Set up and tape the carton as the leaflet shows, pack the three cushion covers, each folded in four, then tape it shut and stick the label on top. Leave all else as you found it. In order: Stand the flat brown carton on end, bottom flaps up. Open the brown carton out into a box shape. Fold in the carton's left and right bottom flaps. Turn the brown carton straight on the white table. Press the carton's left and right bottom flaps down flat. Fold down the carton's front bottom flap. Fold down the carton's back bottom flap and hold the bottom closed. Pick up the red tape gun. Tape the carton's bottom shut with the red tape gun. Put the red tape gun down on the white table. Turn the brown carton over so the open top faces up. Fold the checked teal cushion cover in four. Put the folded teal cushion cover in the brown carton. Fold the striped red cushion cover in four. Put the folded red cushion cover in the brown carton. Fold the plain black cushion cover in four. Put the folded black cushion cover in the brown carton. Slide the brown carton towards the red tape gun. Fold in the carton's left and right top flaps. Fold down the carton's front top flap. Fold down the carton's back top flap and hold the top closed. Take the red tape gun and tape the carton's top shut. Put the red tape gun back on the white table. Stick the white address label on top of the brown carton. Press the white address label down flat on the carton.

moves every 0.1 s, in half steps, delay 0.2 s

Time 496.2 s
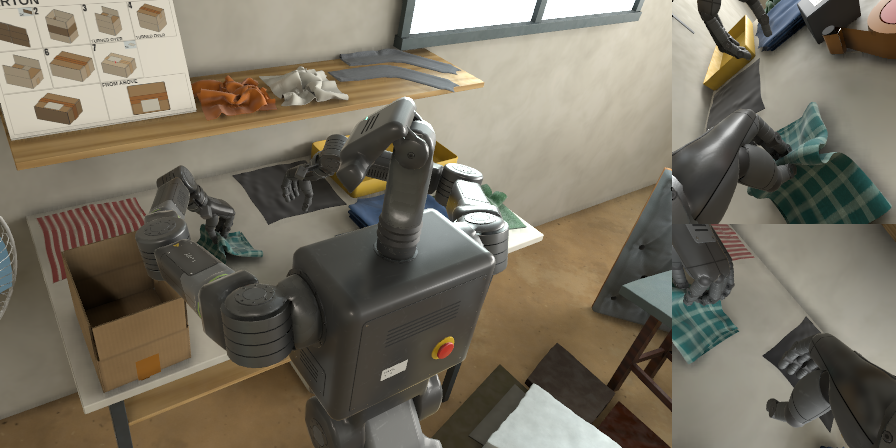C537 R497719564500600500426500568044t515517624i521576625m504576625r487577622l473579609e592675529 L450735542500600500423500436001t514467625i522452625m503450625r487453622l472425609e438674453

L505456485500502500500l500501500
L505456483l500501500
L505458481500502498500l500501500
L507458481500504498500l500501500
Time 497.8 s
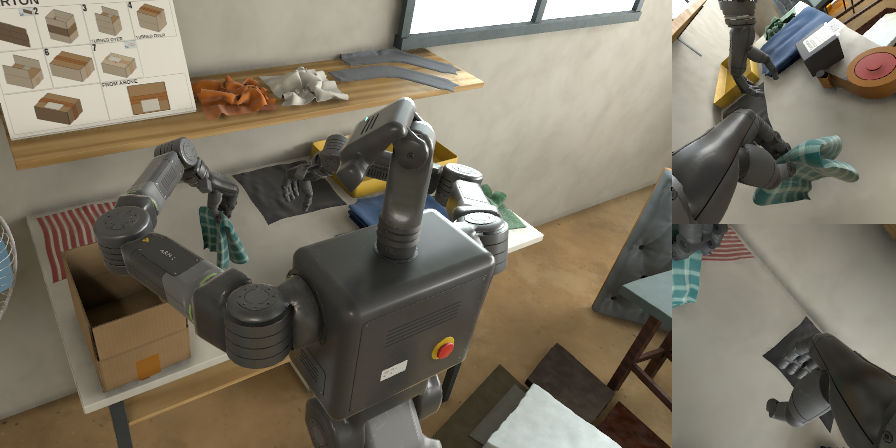C537 R497719564500600500426500568044t515517624i521576625m504576625r487577622l473579609e592675529 L453713533500600500420500440001t513465625i521450626m504449626r487453622l473429609e426664444

hold
Ll500501500
hold
hold
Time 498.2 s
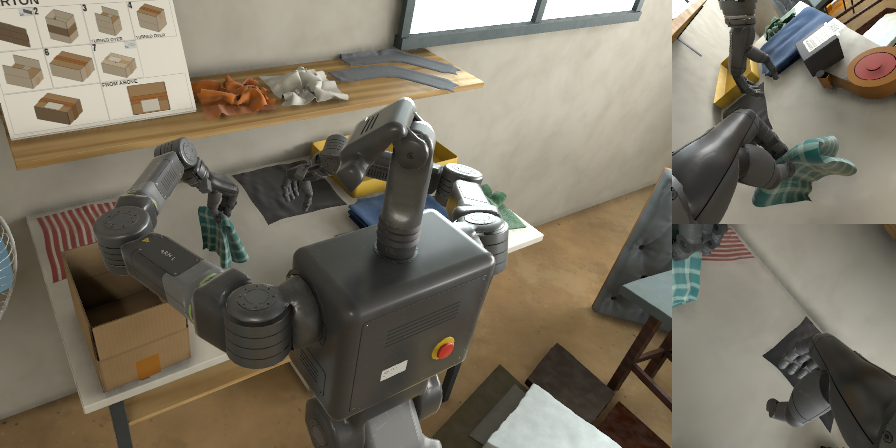C537 R497719564500600500426500567044t515517624i521576625m504576625r487577622l473579609e592675529 L453713533500600500420500440001t513465625i517450625m504450626r487453622l473430609e426664444

Ll500501500
hold
hold
Ll500501500
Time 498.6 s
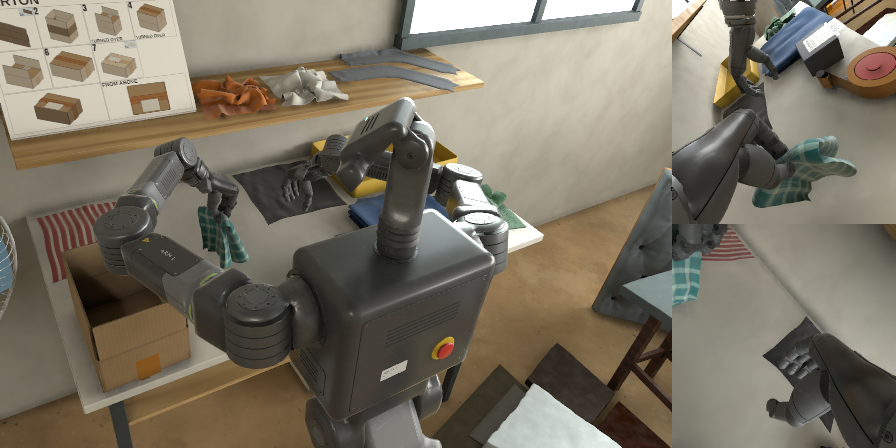C537 R497719564500600500426500567044t515517624i521576625m504576625r487577622l473579609e592675529 L453713533500600500420500440001t513465625i517450625m504450626r487453622l472431609e426664444

hold
hold
Ll500501500
hold
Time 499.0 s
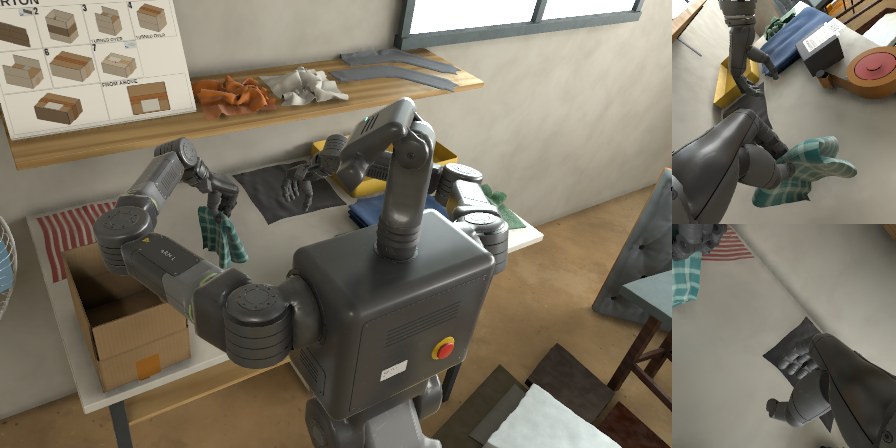C537 R497719564500600500426500567044t515517624i521576625m504576625r487577622l473579609e592675529 L453713533500600500420500440001t513465625i517450625m504450626r487453622l472432609e426664444

hold
Ll500501500
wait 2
L501484492500498500500l500501500
L499468486500496500500
L498450478500492500500
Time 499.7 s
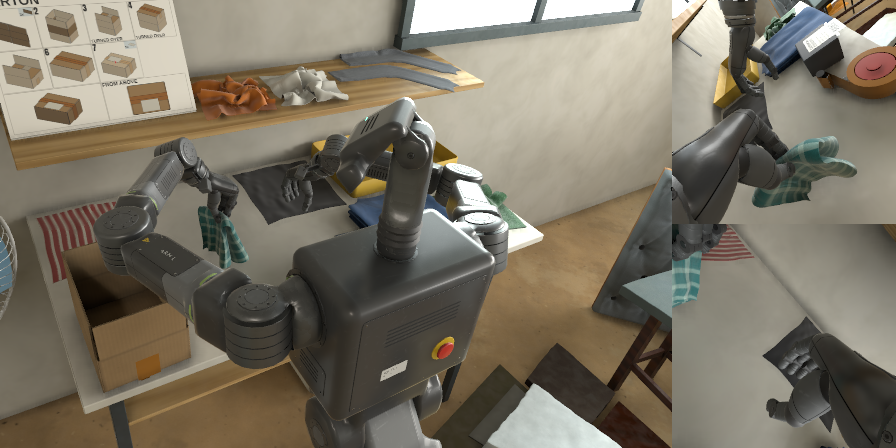C537 R497719564500600500426500567044t515517624i521576625m504576625r487577622l473579609e592675529 L453713532500600500420500440001t513465625i517450625m504450626r487453622l472433609e425663443

L499440472500488500500l501501500
L498434468500486500500
L496434466500484500500e475462462
L494438465500482500500l500501500e477460462
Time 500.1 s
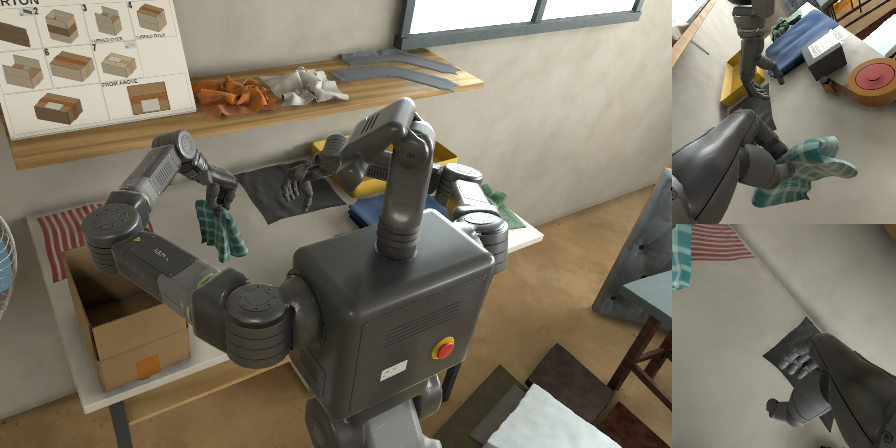C537 R497719564500600500426500567044t515517624i521576625m504576625r487577622l473579609e592675529 L453702528500600500424500435001t513465625i517450625m504450626r487453622l472434609e421658437

L493438463500482500500
L491438459500480500500
L488446453500476500500l500501500
L485448452500474498500
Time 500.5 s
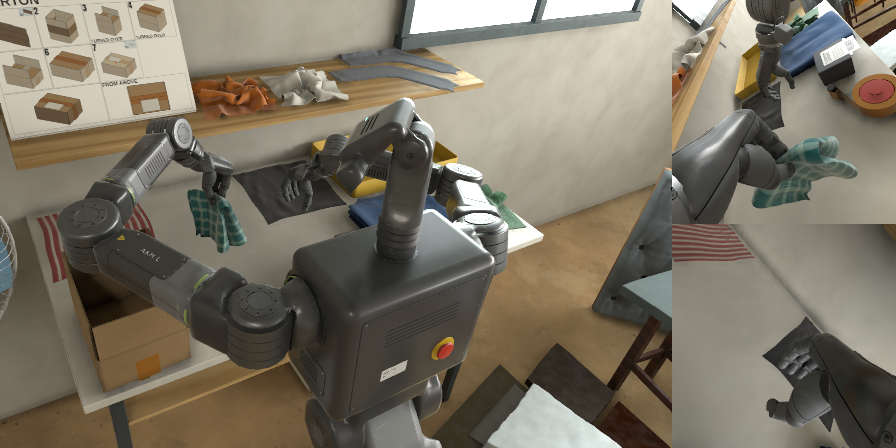C537 R497719564500600500426500568044t515517624i521576625m504576625r487577622l473579609e592675529 L451689521500600500434500425001t513465625i517450625m504450626r487453622l472435609e415650428

L483450450500472500500l501501500
L479452451500470500500l501502500
L477454449500470500500
L477460449498470500500e490474447
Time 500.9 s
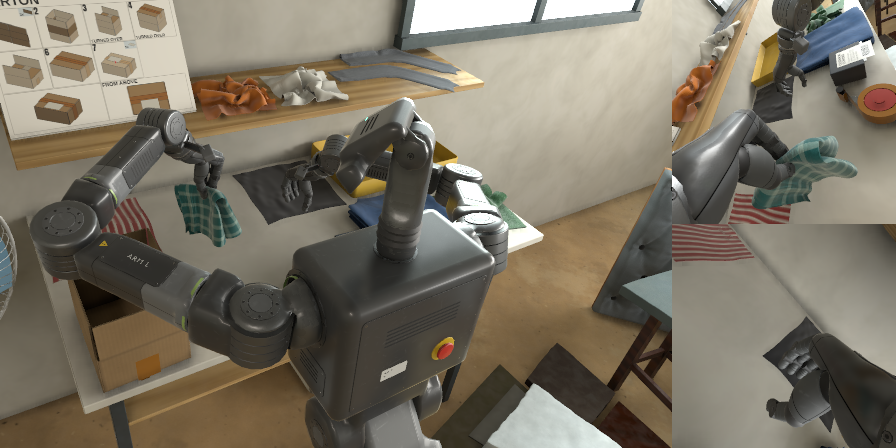C537 R497719564500600500426500567044t515517624i521576625m504576625r487577622l473579609e592675529 L448680512500600500447500415001t513465625i517450625m504450626r487453622l472436609e412646419

L477462449498470500500e492474445
L475468452500470500500l500501500
L473472450500470500500
L473480450500470500500l500502500
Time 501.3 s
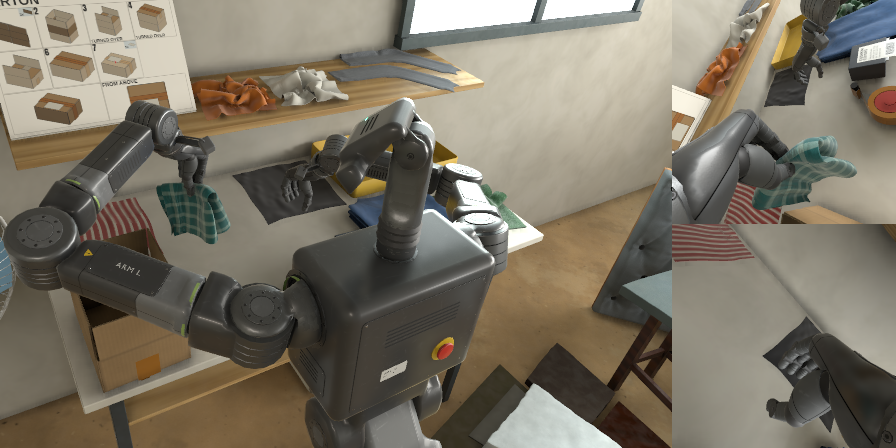C537 R497719564500600500426500567044t515517624i521576625m504576625r487577622l473579609e592675529 L443671501500600500468500405001t513465625i517450625m504450626r487453622l472437609e410640407

L471484450500470500500
L470490448498468500500
L468496449498468500500l501502499
L469498451498470500500
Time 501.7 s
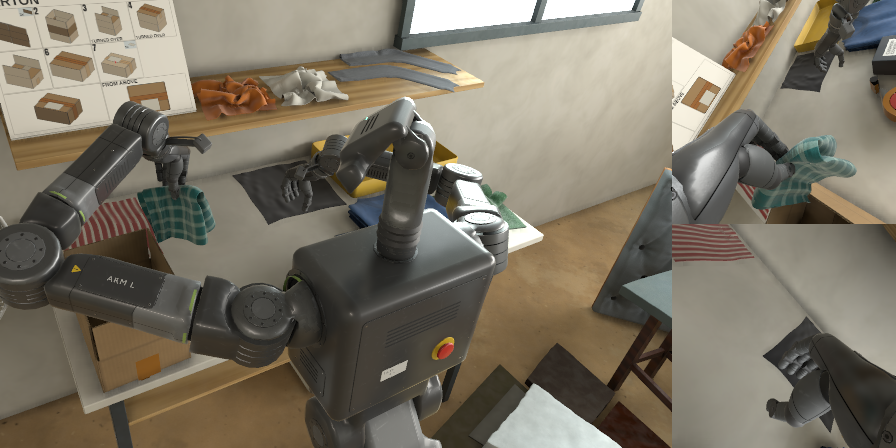C537 R497719564500600500426500567044t515517624i521576625m504576625r487577622l473579609e592675529 L436667491500600501490501401001t513465625i517450625m504450626r487453622l472439609e408639395

L466498449496470499500
L467500451496470499500
L467500451496470499500
L467500451494470499500l500499500
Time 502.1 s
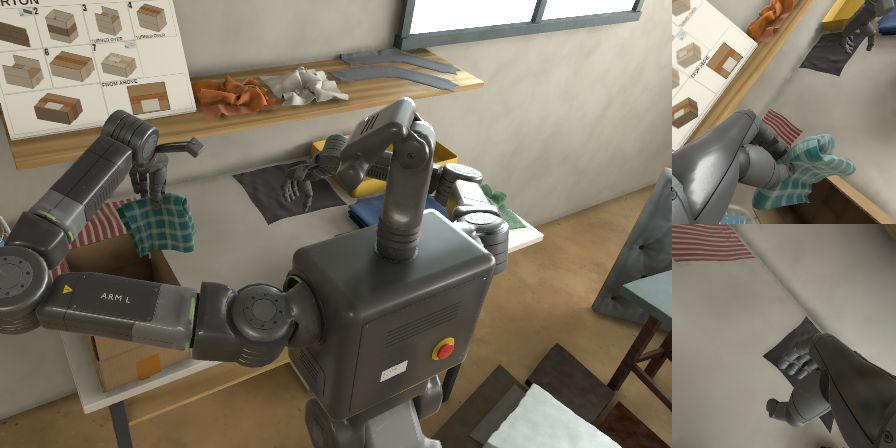C537 R497719564500600500426500567044t515517624i521576625m504576625r487577622l473579609e592675529 L428667479501600499516499401001t513465625i517450625m504450626r487453622l472440609e408641383

L465502452494470499500
L465504453494470499500e506504466
L465506455494470499500e506504466
L471504463496476499500
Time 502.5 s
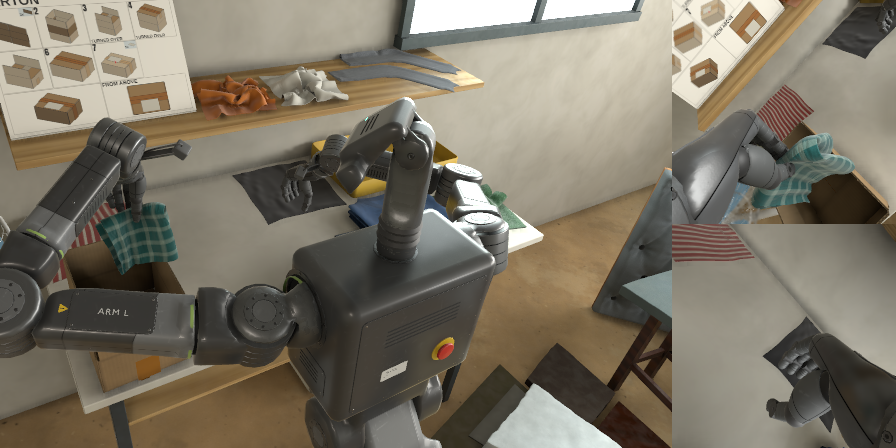C537 R497719564500600500426500567044t515517624i521576625m504576625r487577622l473579609e592675529 L420668469503600495538495408001t513465625i517450625m504450626r487453622l472440609e409643375

L479504473496484499500
L491500485
L499498496498498500500
hold
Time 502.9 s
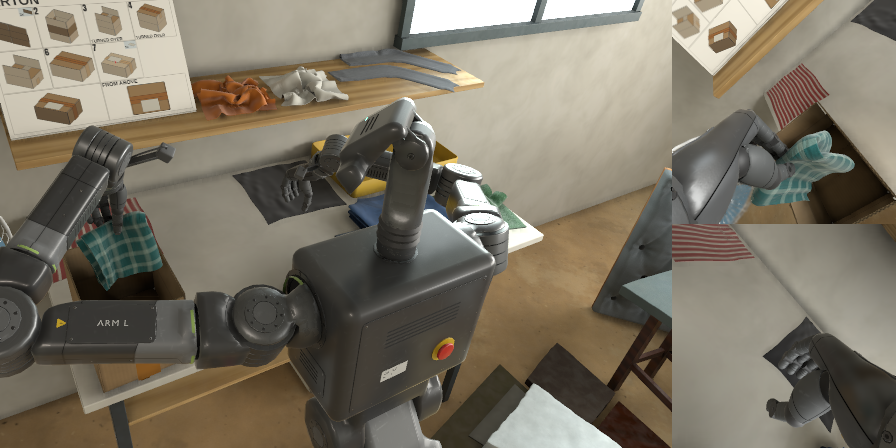C537 R497719564500600500426500568044t515517624i521576625m504576625r487577622l473579609e592675529 L414669462505600493552491415000t513465625i517450625m504450626r487453622l472439609e410644371

hold
hold
hold
L504498499
